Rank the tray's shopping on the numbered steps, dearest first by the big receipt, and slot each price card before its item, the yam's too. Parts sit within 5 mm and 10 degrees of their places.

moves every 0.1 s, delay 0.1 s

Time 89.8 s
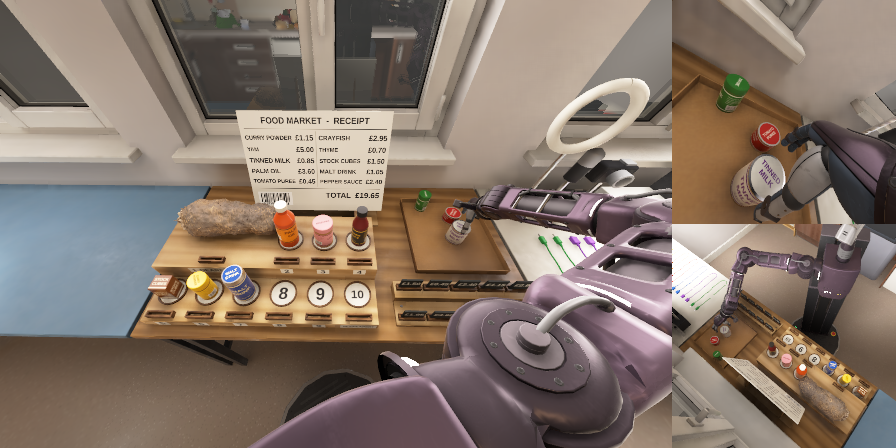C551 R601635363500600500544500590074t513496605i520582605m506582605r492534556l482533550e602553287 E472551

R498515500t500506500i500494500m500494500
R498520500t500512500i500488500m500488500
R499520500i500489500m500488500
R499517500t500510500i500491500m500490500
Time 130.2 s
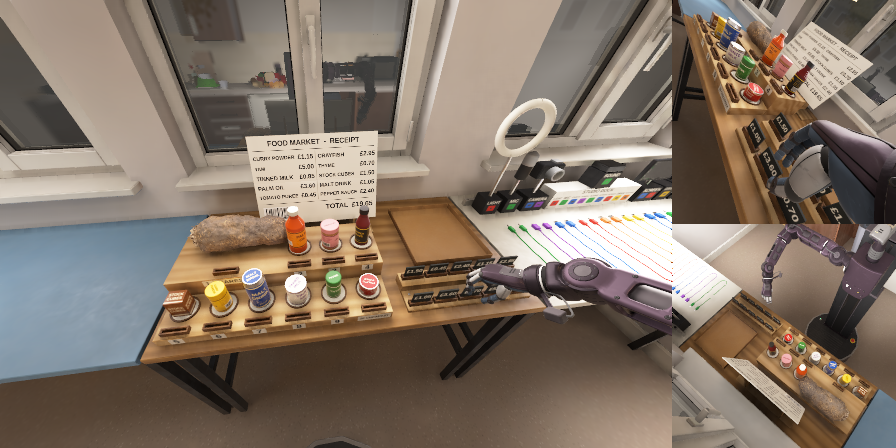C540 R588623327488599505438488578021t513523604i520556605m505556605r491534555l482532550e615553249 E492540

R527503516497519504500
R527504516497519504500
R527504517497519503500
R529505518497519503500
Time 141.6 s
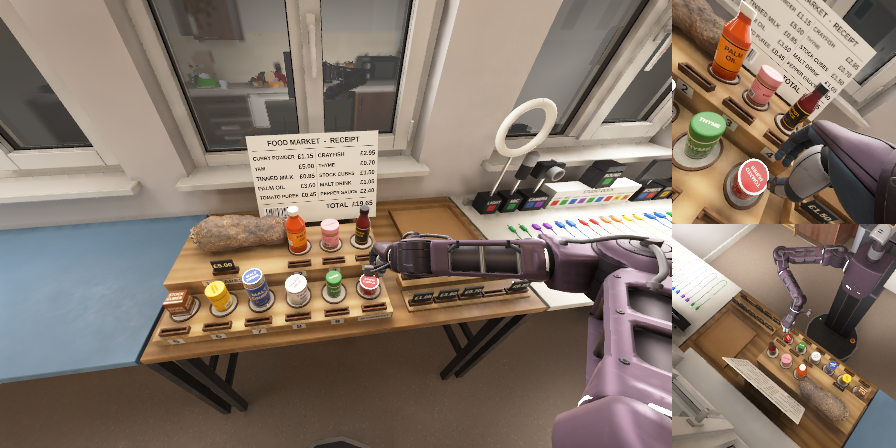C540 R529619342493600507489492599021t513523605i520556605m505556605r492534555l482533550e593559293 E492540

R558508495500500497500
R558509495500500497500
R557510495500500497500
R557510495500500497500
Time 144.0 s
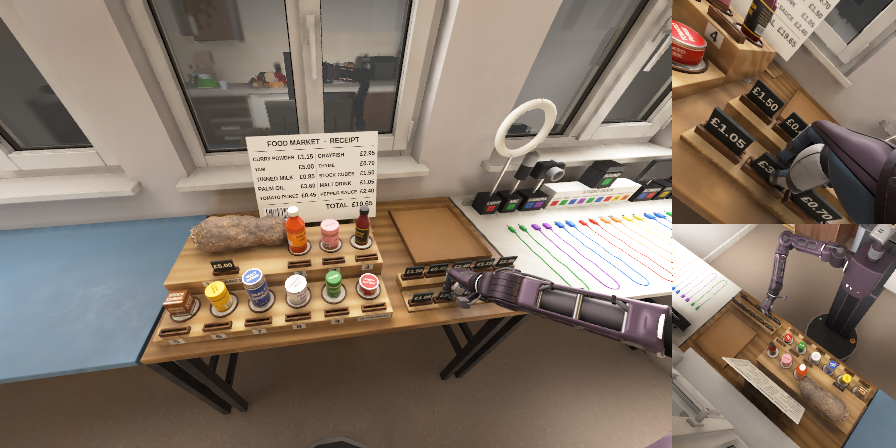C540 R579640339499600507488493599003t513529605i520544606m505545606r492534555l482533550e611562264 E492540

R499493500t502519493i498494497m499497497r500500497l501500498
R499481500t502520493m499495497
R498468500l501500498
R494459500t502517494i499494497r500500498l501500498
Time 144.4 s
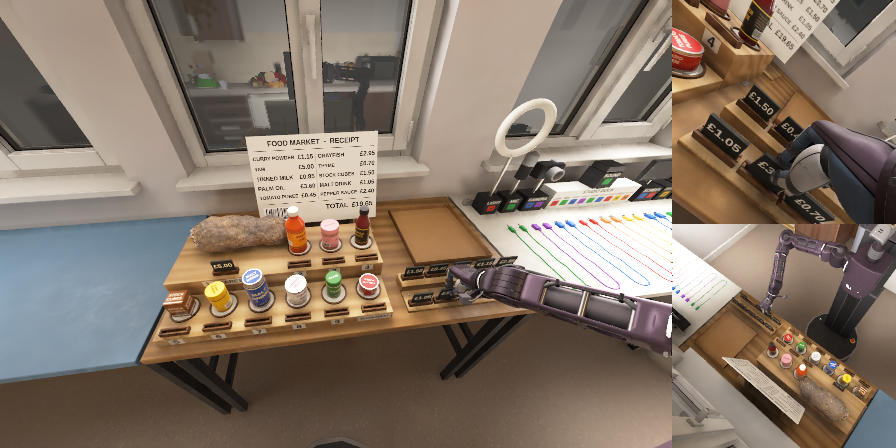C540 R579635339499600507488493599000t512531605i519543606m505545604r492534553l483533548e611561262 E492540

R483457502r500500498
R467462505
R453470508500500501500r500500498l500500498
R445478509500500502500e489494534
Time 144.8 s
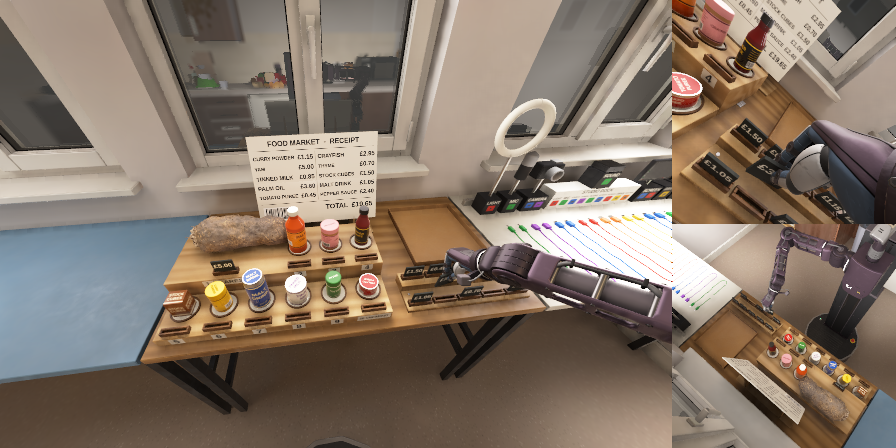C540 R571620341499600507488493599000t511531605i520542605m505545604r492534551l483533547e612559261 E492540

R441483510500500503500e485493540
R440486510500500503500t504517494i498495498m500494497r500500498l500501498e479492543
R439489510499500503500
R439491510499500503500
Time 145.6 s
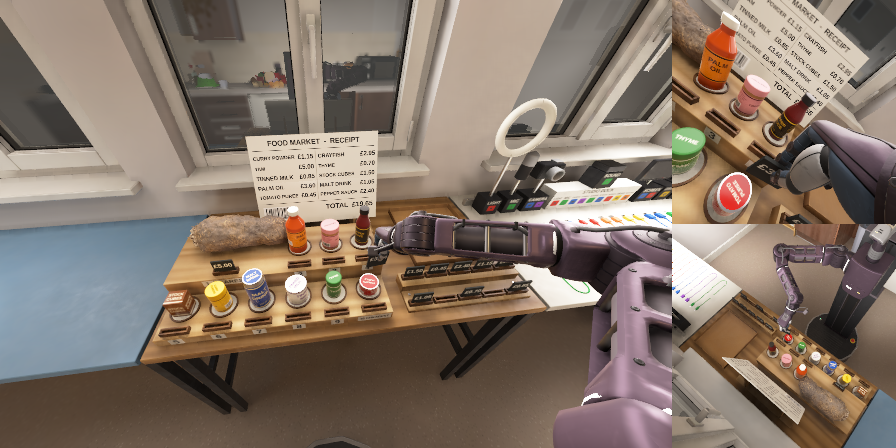C540 R524610348491599506489493599000t512531605i519542605m505545604r492534548l482534543e593555293 E492540

R439494509500500503500e455500533
R440495510500500503500r500501499e452501530
R439496510500500503500e451501526
R439497509500500504500e450501522
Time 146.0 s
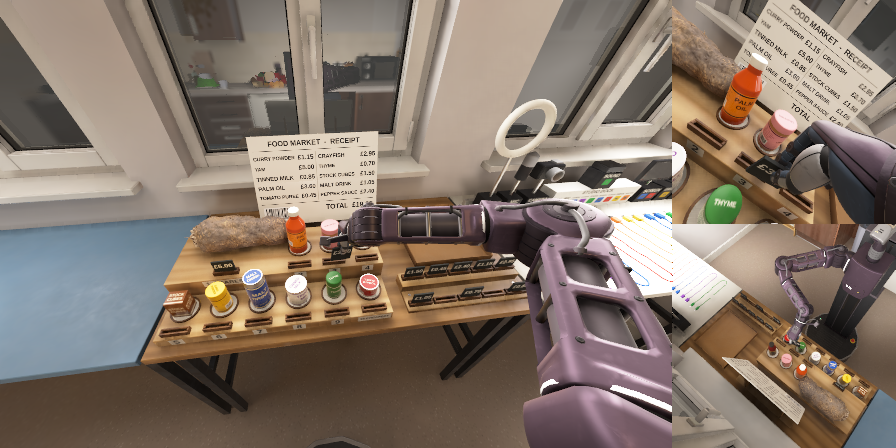C540 R500609353487599505489493599000t512531605i520542605m505545604r491535547l482535543e576555306 E492540

R444499508
R449500507
R462504505
R476509503
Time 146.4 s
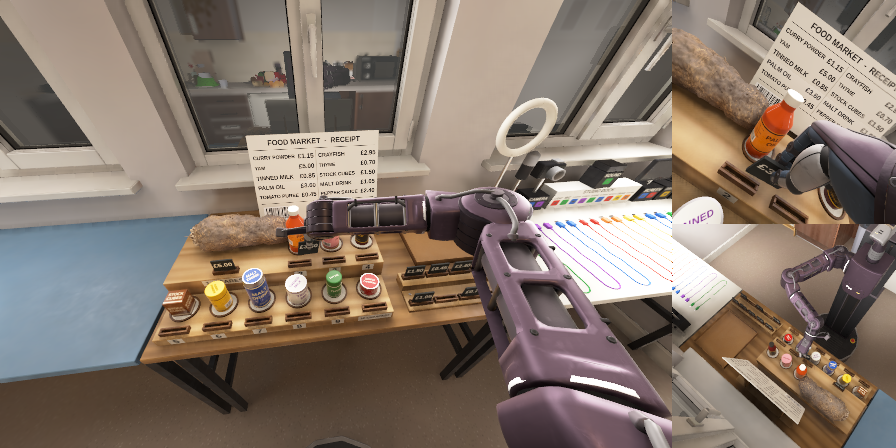C540 R479608356484599505489493599000t512531605i520542605m505545604r491535547l482535543e556555314 E492540

R488509501
hold
hold
hold
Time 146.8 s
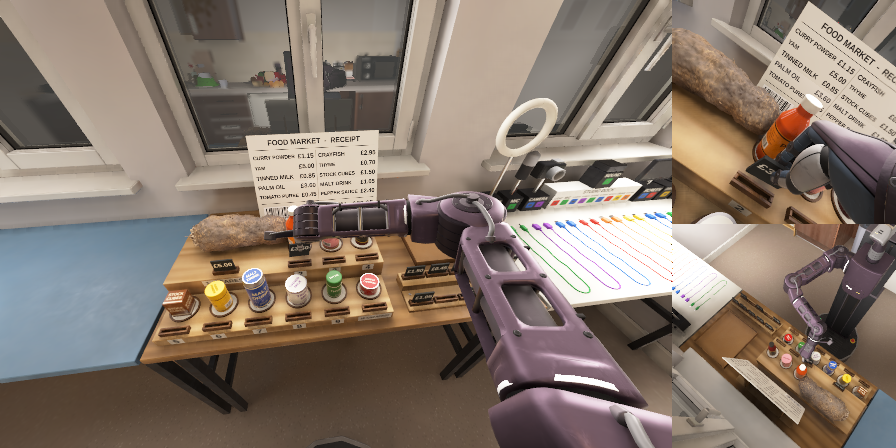C540 R475611357484599505489493599000t512531605i520542605m505545604r491535547l482535543e550558315 E492540

hold
hold
Rt505518493i499496498r500501500
R500500498
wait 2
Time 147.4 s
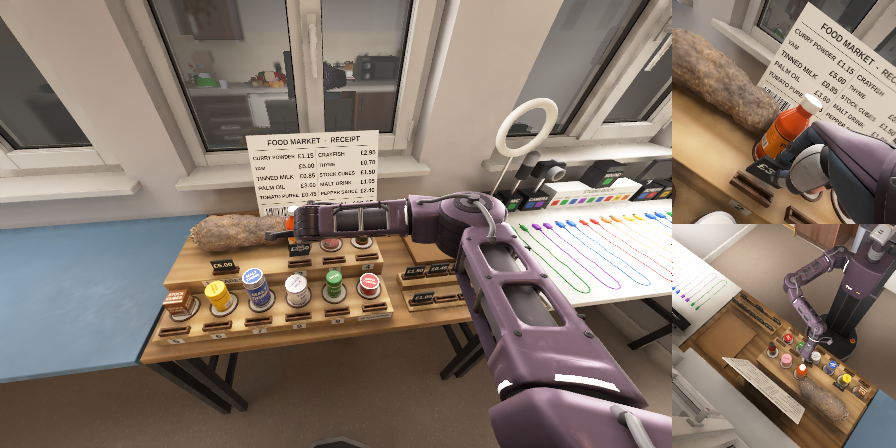C540 R475611357484599505489493599000t512531605i520542605m505545604r492536547l482535543e550558315 E492540

R499499499
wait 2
R498501498498502500500
R497503498496504501500
R497504498495507501500
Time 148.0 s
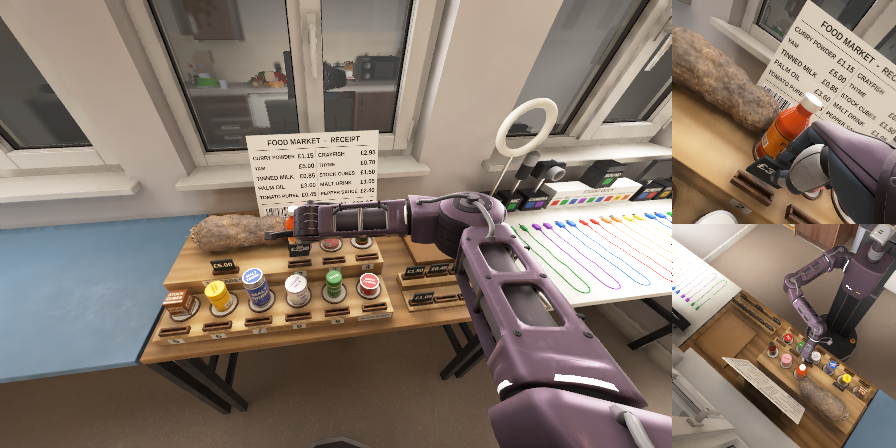C540 R475611357484599504491495599000t512531605i520542606m505545604r492536547l482535543e550558315 E492540

R498505499494508500500
R498506499495506500500
R498508498497504500500
R499509499
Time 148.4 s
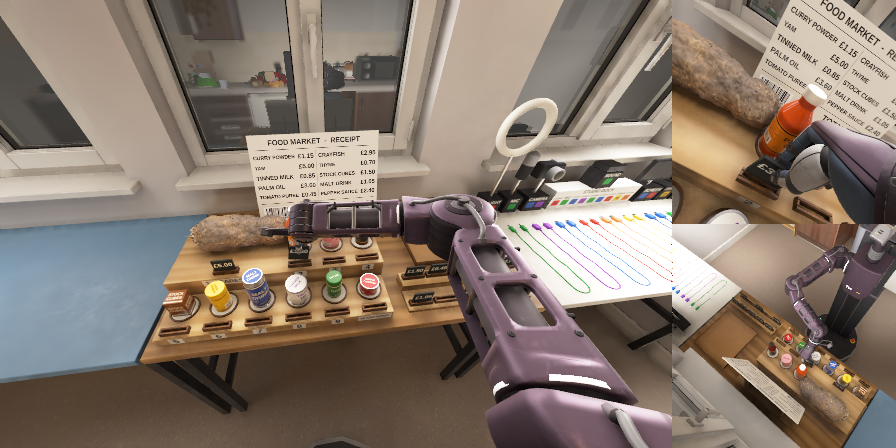C540 R474614356483599498500502600000t512531605i520542606m505545604r492536547l482535543e547559316 E492540

R500509499
R502506499
R503503499500500499500e501498500
R500504499501500495500e492494501
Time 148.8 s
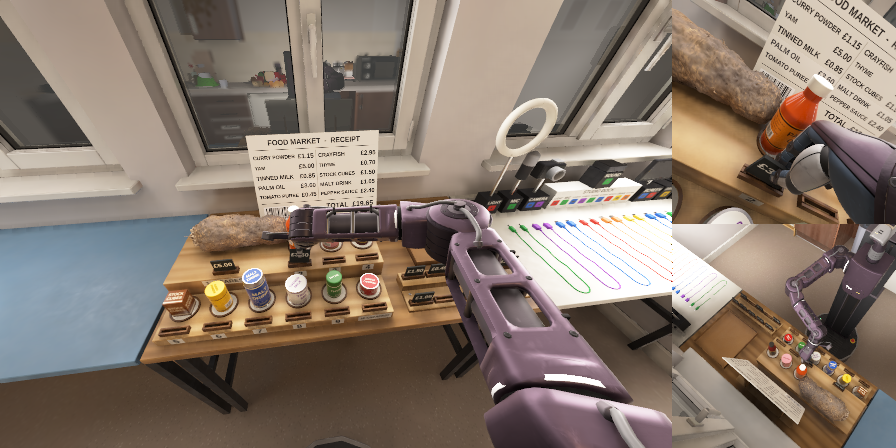C540 R475617356483599498501502600000t512531605i520542606m505545604r492536547l482535543e547561315 E492540

R495505498501500490500e480491502
R492507498501500488500e474490502
R493506498501500490500e476490501
R496503499501500494500e487496500
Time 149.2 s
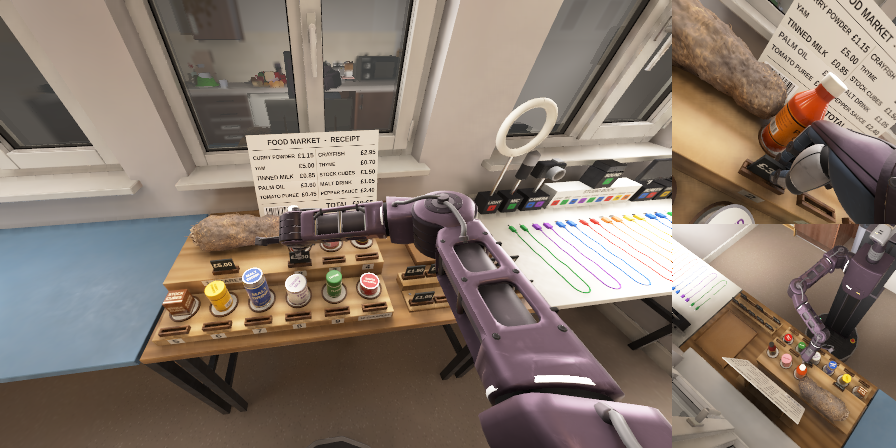C540 R474619356496600499501501600000t512531605i520543606m505545604r492536547l482535543e541557316 E492540

Re495499500
hold
hold
R499499499
Rt502509497i499498499m500497498
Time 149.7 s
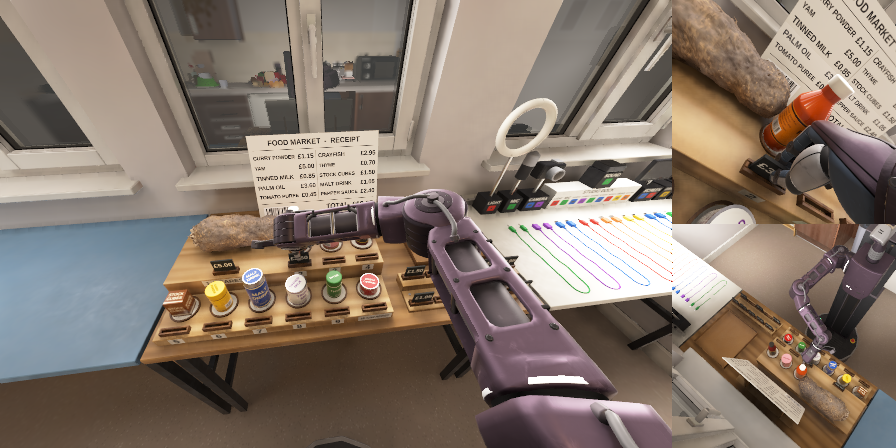C540 R473620356499600499501501600000t513531605i520543606m505545604r492536547l482535543e537557316 E492540

Rt500499500i500501500m500499500
R499498499t500498500i500502501m500502500
R499497499t500496500i500506501m500505500
R500491499t501496499i500512500m500508500r500500501l500500501
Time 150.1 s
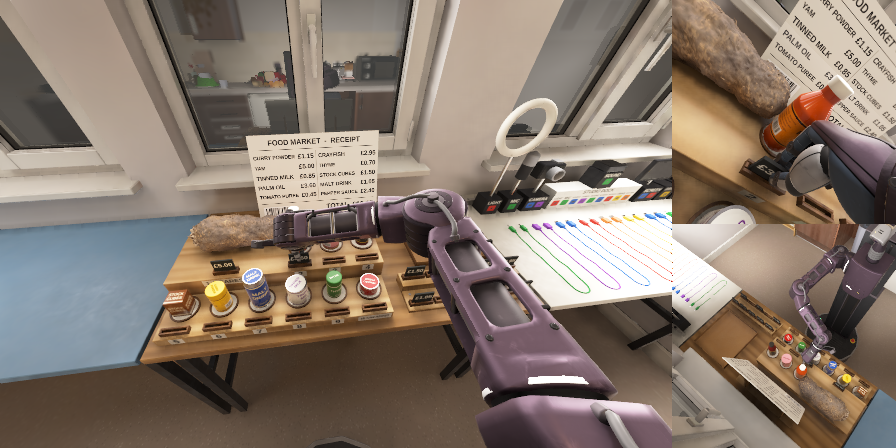C540 R473620356499600499501501600004t512528605i519543606m505546604r492536547l482535543e537557316 E492540

R500482498m500505500r500497503l500498504
R508475496t500494500i500512500m500507501r500498505e507471499
R522472493t500497500i500506499r500499503l500499502e518455496
R539475490r500500502l500500501e533456493
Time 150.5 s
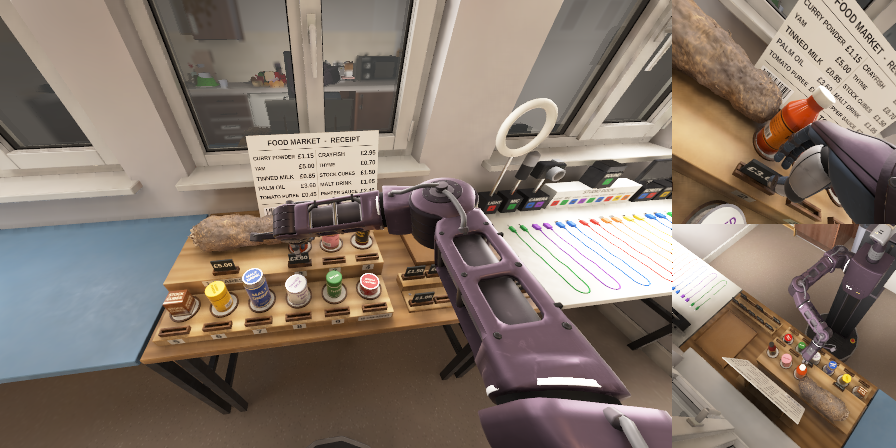C541 R475613356499600500501500600019t513523604i519556606m505554605r492534551l482533546e539552316 E492540

R551483488500500499500r500501503l501500501e547470490
R558491487500499498500i501500500
R560496488501499498500l500500501
R559500489501498497500r500500502l500500501
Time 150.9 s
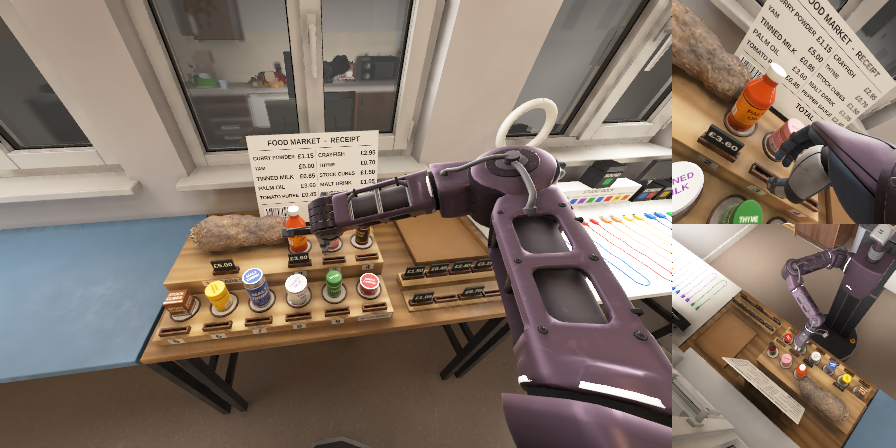C540 R495607351500600500500500600021t513522604i520556605m505556605r492535554l482533547e555539313 E492540

R559502491501498497500l500500501
R559504492501498496500l500500501
R560504493501499496500r500499501l500500501
R560506495501499497500l500500501
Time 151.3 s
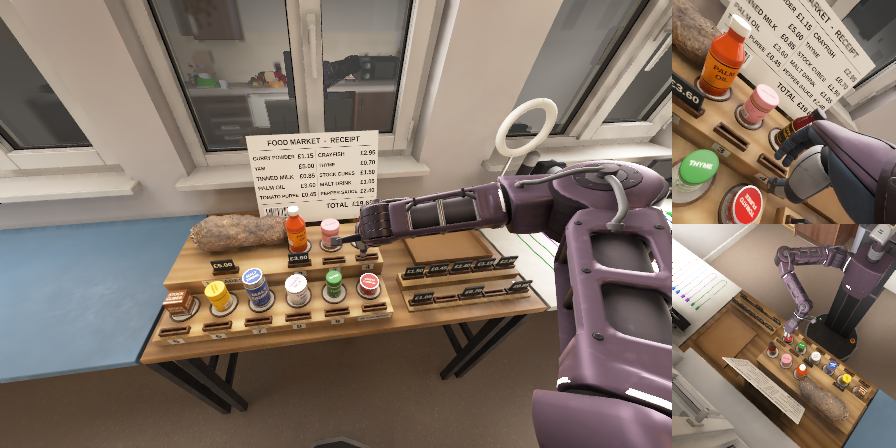C540 R519608348504600502498498600022t513522604i520556605m505556605r492535555l482533548e576540304 E492540

R559506496501498497500l501500501
R559506498501498497500
R559506499501498496500
R560506501501499496500l500500501
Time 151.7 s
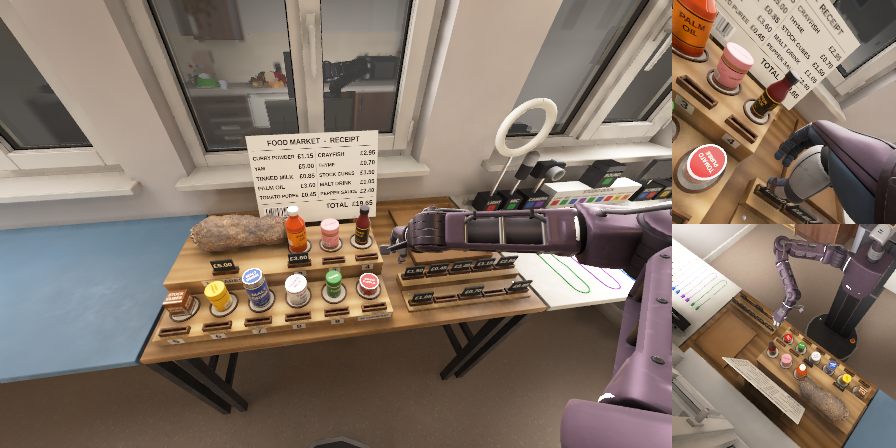C540 R543610347507600504495497600022t513522604i520556605m505556605r492534556l482533549e594545291 E492540

R559506502501499497500
R559506504501499497500
R559506505501498497500
R559505507501498497500
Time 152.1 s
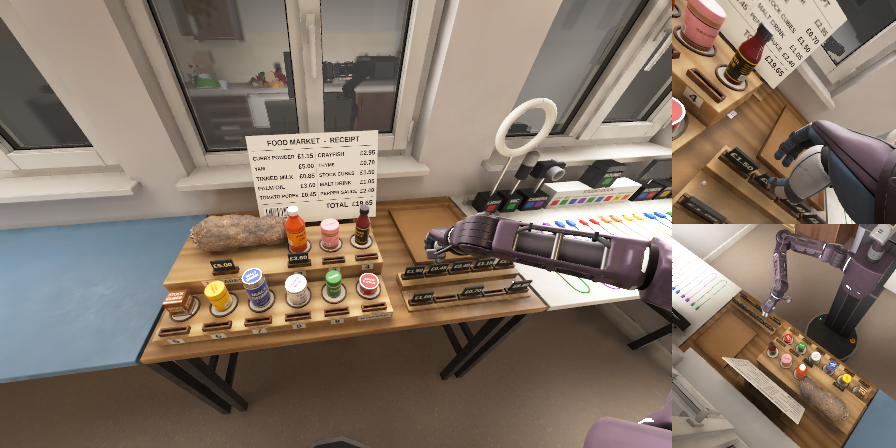C540 R567613349511599505493496600022t513522604i520556605m505556605r492534556l482533550e606550276 E492540

R559505508502498497500
R558506510502499496500
R558507511502499496500
R558507513501498496500
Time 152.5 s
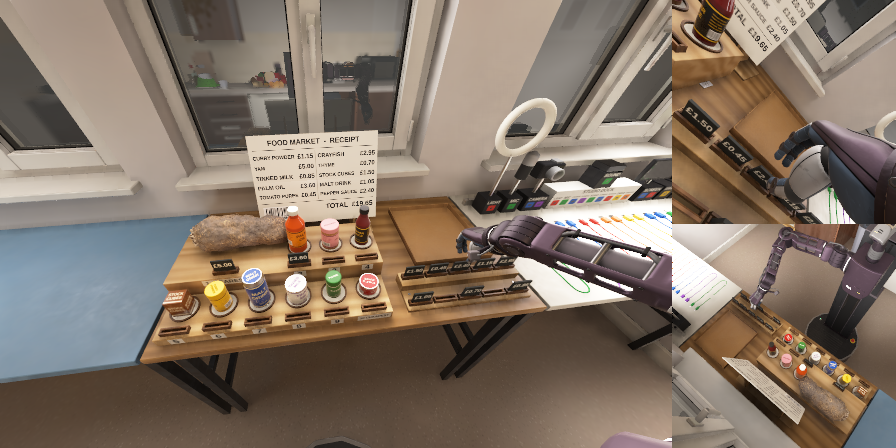C540 R590615352515599507491494599022t513522604i520556605m505556605r492534556l482533550e610554266 E492540

R558507513501498497500
R557508514501499497500
R556508516501499497500
R551508516
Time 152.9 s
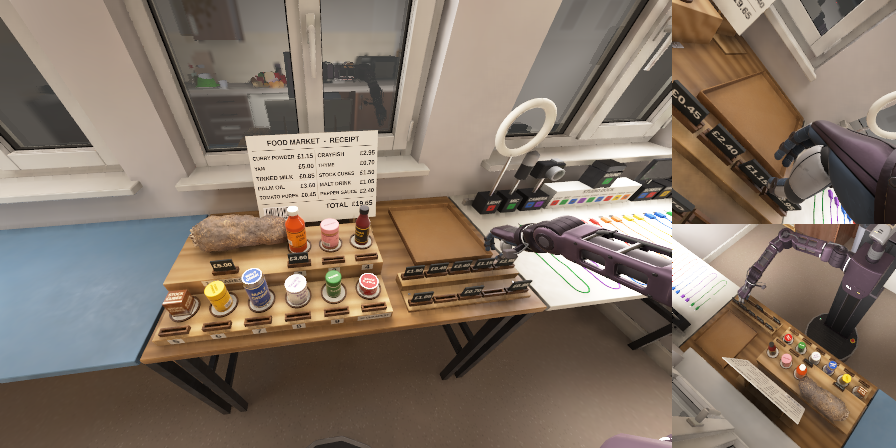C540 R614619358518598508489494599022t513522604i520556605m505556605r492534556l482533550e610555267 E492540

R545509516
R534511512501500499500
R520513507
R508511502
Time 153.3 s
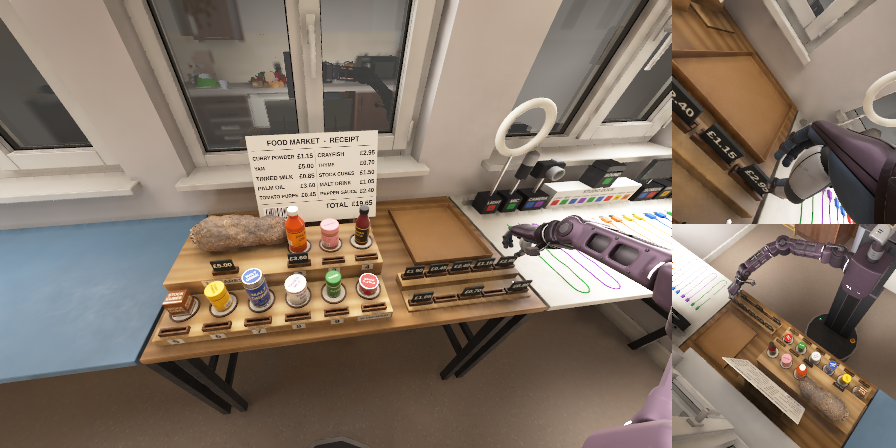C540 R631623363519598509488493599022t513522604i520556605m505556605r492534556l482533550e605559276 E492540

R501506500
hold
hold
hold
hold
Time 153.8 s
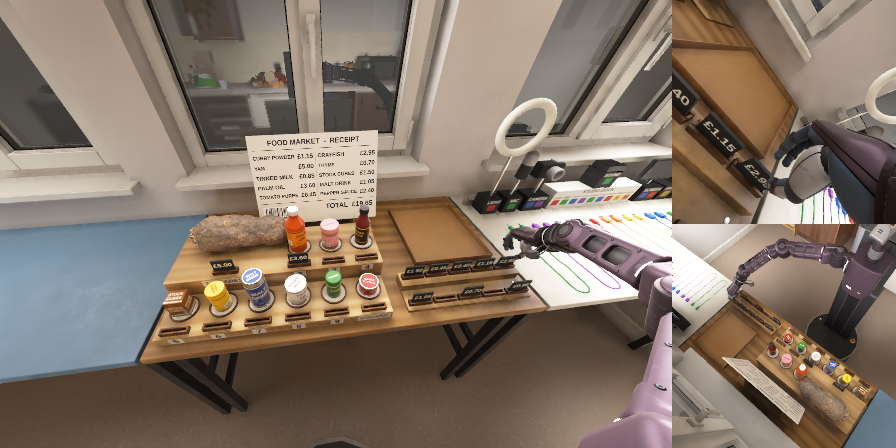C540 R632625364520598509488493599022t513522604i520556605m505556605r492534556l482533550e604561279 E492540

hold
R498498500
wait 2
R498499499
hold
R498501499
R499509498
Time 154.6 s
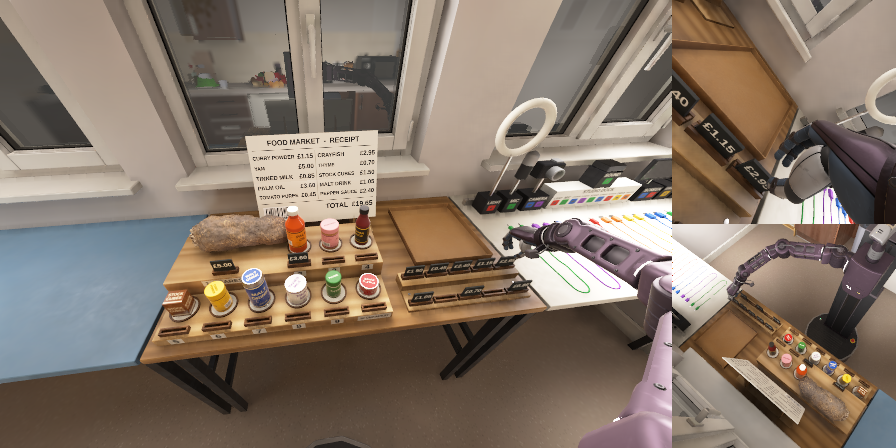C540 R632625364520598509488493599022t513522604i520556605m505556605r492534556l482533550e604561279 E492540

R499518498t500505500i500494500m500495500
R499521499
R498517500i500494500m500495500
R498510499t500504500i500494500m500495500
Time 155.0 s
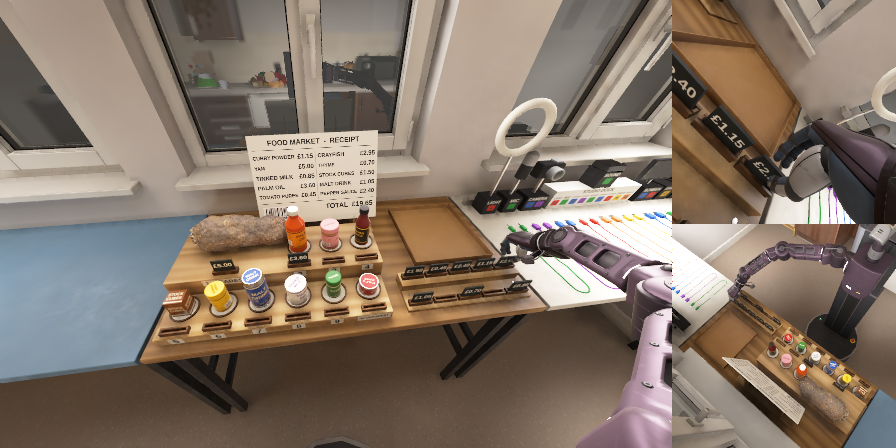C540 R632631364520598509488493599015t513525604i520552606m505553605r492534556l482533550e602565281 E492540

Rt500504500i500494500m500495500
Rt500504500i500494500m500495500
Rt500504500i499494499m500495500
Rt500504500m500495500
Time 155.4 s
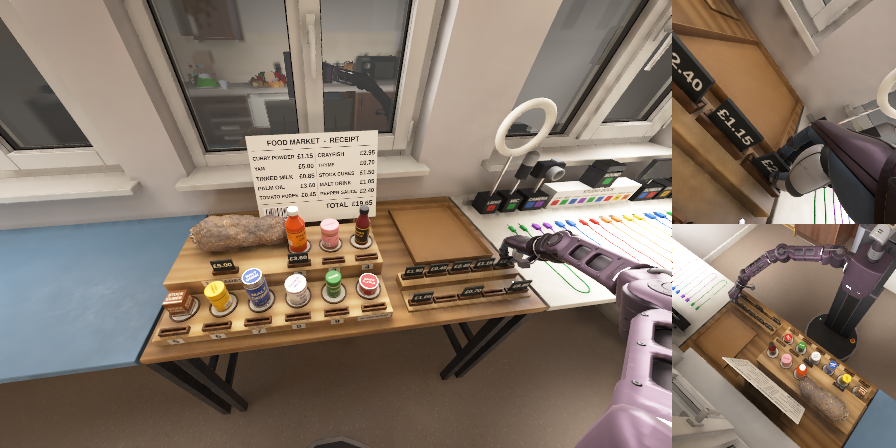C540 R632634364520598509488493599004t513530604i521546606m505547605r492534556l482533550e602567281 E492540

Rt500505499m500498499r500500499
Rt501511496i498495498m500497497r500500498l500500498
R499493499t502516493i498493497m499495496r500500497l501500498
R499482499
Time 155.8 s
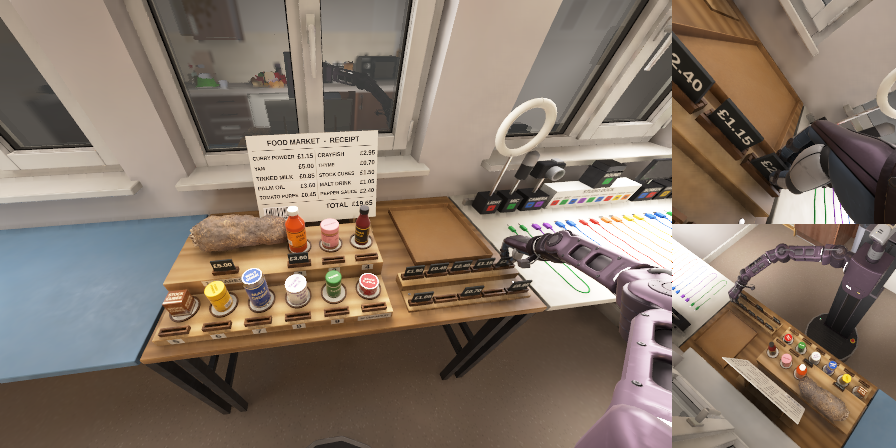C540 R632634364520598509488493599002t513531605i520544606m505545605r492534555l482533550e602567281 E492540

R496468500i498491497m499493497r500500498l501500498
R491456501t501514495r500500498e509474490
R482450503r500500498l500500498
R470452507
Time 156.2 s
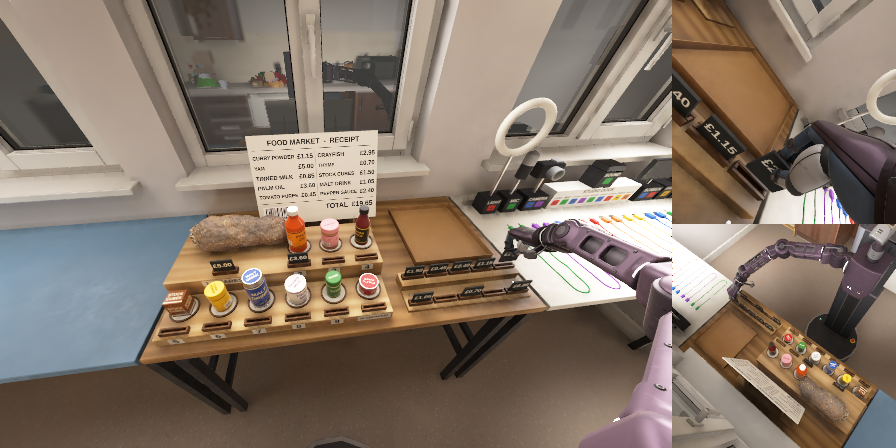C540 R631624364520598509488493599000t513532604i520544606m505545605r492534552l483533547e604560278 E492540

R459460510r500500498l500500498
R452468511500500499500
R447475511
R444480511500500498500r500501498l500501498
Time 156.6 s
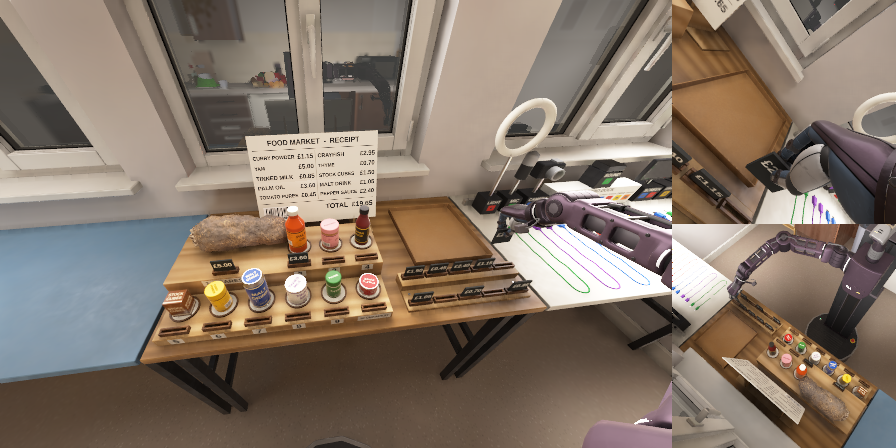C540 R617607368520597509488493599000t512532604i520544606m505545605r492533550l482533545e606552276 E492540

R442484510500500498500
R442486508500500498500
R441489506500500498500
R441491505501500498500r499501499l500501499
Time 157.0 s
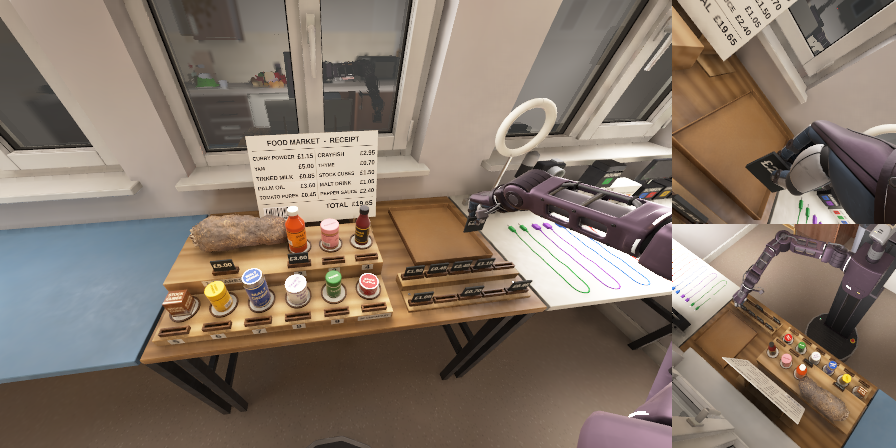C540 R595601372523597510488493599000t512532604i520544606m505545605r492534548l482534543e603548280 E492540

R440493503501500498500e483489520
R441493501500500498500e480488522
R441493499500500498500e478488522
R440494498500499498500e476489522
